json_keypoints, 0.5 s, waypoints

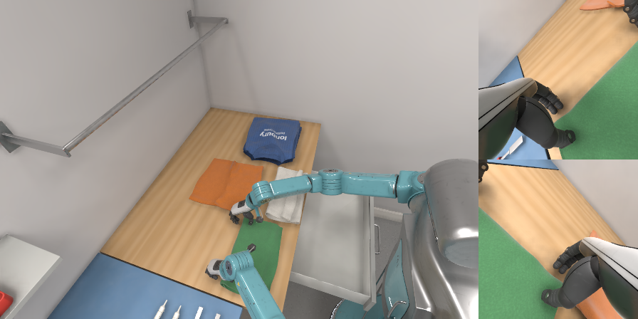R 705 -113 801, -12 -1 -99, 99 5 -12, 43, tips 15 18 124, 21 76 125, 4 76 125. L 701 124 802, -12 0 -99, -99 6 12, 44, tips 15 -17 124, 21 -76 125, 4 -76 125. Base. Camera 480 421 1730, 27 -67 -69, -94 -33 -6
{"right": {"points": [719.6, -111.7, 920.6, 673.8, -114.2, 805.3, 736.1, -111.2, 797.6], "thumb": [15.0, 18.0, 124.1], "index": [21.0, 75.6, 125.4], "middle": [4.5, 76.0, 125.3]}, "left": {"points": [715.9, 123.3, 920.6, 669.6, 125.5, 805.4, 732.9, 121.7, 797.6], "thumb": [15.2, -17.4, 124.4], "index": [21.2, -76.1, 125.3], "middle": [4.1, -76.4, 125.1]}, "base": [0.0, 0.0, 0.000]}

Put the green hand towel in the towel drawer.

{"right": {"points": [718.4, -111.5, 917.6, 678.6, -113.8, 801.4, 731.1, -111.2, 795.4], "thumb": [15.0, 23.1, 124.0], "index": [21.0, 70.6, 125.4], "middle": [4.5, 71.0, 125.3]}, "left": {"points": [715.1, 123.6, 918.9, 674.6, 125.4, 802.8, 728.2, 122.2, 796.6], "thumb": [15.2, -22.4, 124.4], "index": [21.2, -71.1, 125.3], "middle": [4.1, -71.4, 125.1]}, "base": [-0.3, -0.1, 0.000]}
